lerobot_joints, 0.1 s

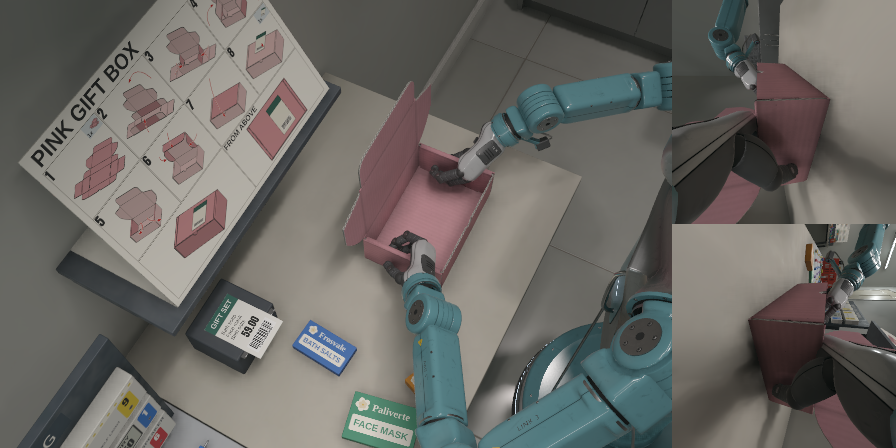R joints 30 34 -41 112 37 -44 -57, 528 -103 27, 72 -1 -69, 3 100 1, 4, tips 14 41 123, 21 60 124, 4 61 124. L joints 56 54 -78 113 21 -20 -14, 522 126 39, 73 -7 -68, -3 99 -13, 10, tips 15 -35 122, 21 -59 123, 5 -61 123. Torso joints 240. Base. Camera 218 701 1377, 28 -39 -88, -87 -49 -7
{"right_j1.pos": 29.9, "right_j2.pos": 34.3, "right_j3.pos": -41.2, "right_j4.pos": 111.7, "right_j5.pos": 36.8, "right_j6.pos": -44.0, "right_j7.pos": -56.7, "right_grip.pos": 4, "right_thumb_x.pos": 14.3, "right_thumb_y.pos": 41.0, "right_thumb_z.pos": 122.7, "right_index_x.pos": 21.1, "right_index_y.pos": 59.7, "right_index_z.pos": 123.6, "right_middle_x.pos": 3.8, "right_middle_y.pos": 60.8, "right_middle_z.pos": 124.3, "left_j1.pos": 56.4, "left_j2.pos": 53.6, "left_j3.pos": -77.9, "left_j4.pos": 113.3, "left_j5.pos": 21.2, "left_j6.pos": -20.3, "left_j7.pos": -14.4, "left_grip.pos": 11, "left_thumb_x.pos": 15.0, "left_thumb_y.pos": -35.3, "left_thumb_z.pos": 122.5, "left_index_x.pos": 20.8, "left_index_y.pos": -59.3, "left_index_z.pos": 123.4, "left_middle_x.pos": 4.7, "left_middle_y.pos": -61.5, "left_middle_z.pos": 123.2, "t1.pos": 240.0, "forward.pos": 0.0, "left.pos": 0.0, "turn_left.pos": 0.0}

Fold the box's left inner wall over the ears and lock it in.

{"right_j1.pos": 27.8, "right_j2.pos": 34.4, "right_j3.pos": -41.6, "right_j4.pos": 110.7, "right_j5.pos": 34.1, "right_j6.pos": -40.3, "right_j7.pos": -58.3, "right_grip.pos": 0, "right_thumb_x.pos": 18.1, "right_thumb_y.pos": 61.8, "right_thumb_z.pos": 113.2, "right_index_x.pos": 20.5, "right_index_y.pos": 50.5, "right_index_z.pos": 120.3, "right_middle_x.pos": 4.0, "right_middle_y.pos": 55.2, "right_middle_z.pos": 122.1, "left_j1.pos": 56.6, "left_j2.pos": 53.5, "left_j3.pos": -78.0, "left_j4.pos": 113.2, "left_j5.pos": 21.4, "left_j6.pos": -20.4, "left_j7.pos": -14.5, "left_grip.pos": 31, "left_thumb_x.pos": 15.0, "left_thumb_y.pos": -21.3, "left_thumb_z.pos": 123.5, "left_index_x.pos": 20.8, "left_index_y.pos": -69.3, "left_index_z.pos": 124.4, "left_middle_x.pos": 4.7, "left_middle_y.pos": -70.5, "left_middle_z.pos": 124.2, "t1.pos": 239.3, "forward.pos": 0.0, "left.pos": 0.0, "turn_left.pos": 0.0}
